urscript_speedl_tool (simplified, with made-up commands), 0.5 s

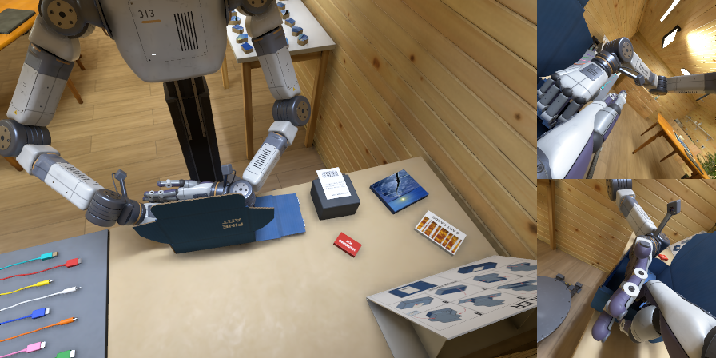R -270 810 450, 3 99 16, 98 -6 18, 5, tips 14 39 123, 21 59 125, 4 59 125, -13 59 122, -28 59 109. L -272 724 562, -68 9 73, 73 2 68, 28, tips 55 -104 74, 27 -143 97, 5 -151 106, -17 -142 101, -32 -122 85. Base. Camera 1646, 1 80 60, 100 -2 0

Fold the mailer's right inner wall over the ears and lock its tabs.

right: speedl(in_tool([0.000, 0.000, 0.000, 0.00, 0.00, 0.00]), a=5)
right: rq_move(255)
right: set_thumb([0.008, 0.037, -0.020])
right: set_index([0.000, -0.021, -0.010])
right: set_middle([0.001, -0.011, -0.005])
right: set_ring([0.002, -0.007, -0.003])
right: set_little([0.002, -0.004, 0.000])
left: speedl(in_tool([0.059, 0.001, -0.004, 0.00, 0.00, 0.00]), a=5)
left: rq_move(180)
left: set_thumb([0.000, 0.000, 0.000])
left: set_index([0.000, 0.000, 0.000])
left: set_middle([0.000, 0.000, 0.000])
left: set_ring([0.000, 0.000, 0.000])
left: set_little([-0.015, 0.001, -0.004])
set_base([0.000, 0.000, 0.000])
